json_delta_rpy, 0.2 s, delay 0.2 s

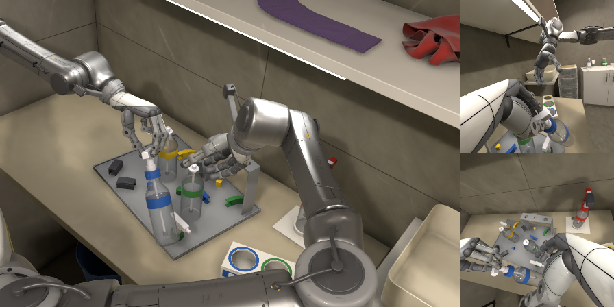R 538 -15 312, -53 56 -64, 80 9 -59, 75, tips 11 5 134, 25 97 136, 6 96 135, -11 98 131. L 503 131 262, -14 -54 -83, -70 65 -30, 10, tips 16 -38 134, 25 -64 135, 7 -64 135, -11 -47 60. Base. Camera 29 -606 976, 55 55 -63, 76 -65 10

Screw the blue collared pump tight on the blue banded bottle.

{"left": {"position": {"x": 1.7, "y": 1.2, "z": 14.9}, "rotation": {"roll": -8.2, "pitch": -2.3, "yaw": 1.8}, "grip": 0.00}}
